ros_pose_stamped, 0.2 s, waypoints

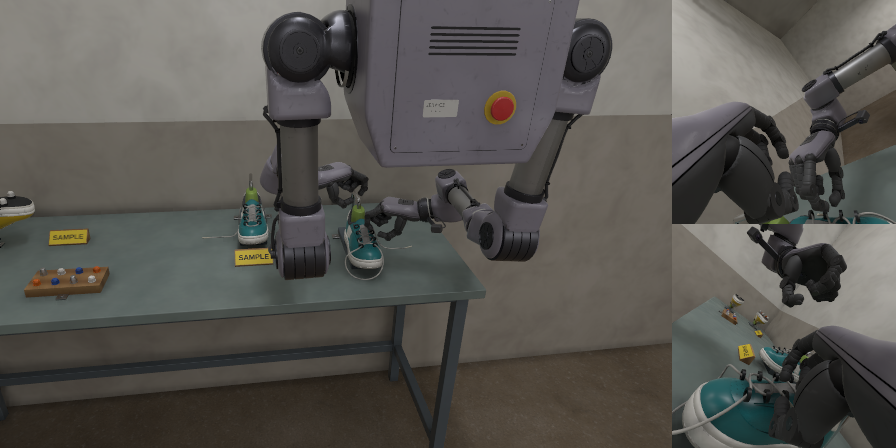R 419 -17 899, 22 55 -81, 27 76 59, 8, tips 16 30 108, 22 62 109, 5 43 74, -11 40 66, -27 37 59. L 399 36 1010, 16 -62 -77, -22 74 -64, 6, tips 15 -31 109, 22 -61 110, 5 -43 74, -11 -40 66, -27 -38 59. Base. Camera -737 297 1496, 89 -16 -43, -17 -99 3
right_pose: {position: {x: 0.4192, y: -0.0166, z: 0.8994}, orientation: {x: 0.165, y: 0.936, z: 0.305, w: 0.062}}
right_gripper: {position: 0.0080}
right_thumb: {thumb_x: 0.0155, thumb_y: 0.0299, thumb_z: 0.1082}
right_index: {index_x: 0.0223, index_y: 0.0624, index_z: 0.1093}
right_middle: {middle_x: 0.0050, middle_y: 0.0434, middle_z: 0.0742}
right_ring: {ring_x: -0.0113, ring_y: 0.0400, ring_z: 0.0656}
right_little: {little_x: -0.0270, little_y: 0.0374, little_z: 0.0594}
left_pose: {position: {x: 0.3994, y: 0.0365, z: 1.0101}, orientation: {x: -0.133, y: 0.932, z: -0.336, w: 0.036}}
left_gripper: {position: 0.0061}
left_thumb: {thumb_x: 0.0152, thumb_y: -0.0312, thumb_z: 0.1087}
left_index: {index_x: 0.0222, index_y: -0.0612, index_z: 0.1095}
left_middle: {middle_x: 0.0050, middle_y: -0.0434, middle_z: 0.0743}
left_ring: {ring_x: -0.0113, ring_y: -0.0404, ring_z: 0.0656}
left_little: {little_x: -0.0271, little_y: -0.0377, little_z: 0.0594}
base: {forward: 0.0000, left: 0.0000, turn_left: 0.000}

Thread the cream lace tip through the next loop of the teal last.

right_pose: {position: {x: 0.4281, y: -0.0281, z: 0.9067}, orientation: {x: 0.156, y: 0.932, z: 0.325, w: 0.036}}
right_gripper: {position: 0.0073}
right_thumb: {thumb_x: 0.0156, thumb_y: 0.0298, thumb_z: 0.1081}
right_index: {index_x: 0.0223, index_y: 0.0632, index_z: 0.1094}
right_middle: {middle_x: 0.0050, middle_y: 0.0435, middle_z: 0.0734}
right_ring: {ring_x: -0.0115, ring_y: 0.0402, ring_z: 0.0652}
right_little: {little_x: -0.0273, little_y: 0.0373, little_z: 0.0595}
left_pose: {position: {x: 0.3997, y: 0.0363, z: 1.0101}, orientation: {x: -0.131, y: 0.930, z: -0.342, w: 0.036}}
left_gripper: {position: 0.0058}
left_thumb: {thumb_x: 0.0150, thumb_y: -0.0316, thumb_z: 0.1078}
left_index: {index_x: 0.0223, index_y: -0.0612, index_z: 0.1095}
left_middle: {middle_x: 0.0050, middle_y: -0.0436, middle_z: 0.0731}
left_ring: {ring_x: -0.0115, ring_y: -0.0402, ring_z: 0.0651}
left_little: {little_x: -0.0273, little_y: -0.0375, little_z: 0.0588}
base: {forward: -0.0004, left: 0.0002, turn_left: 0.000}
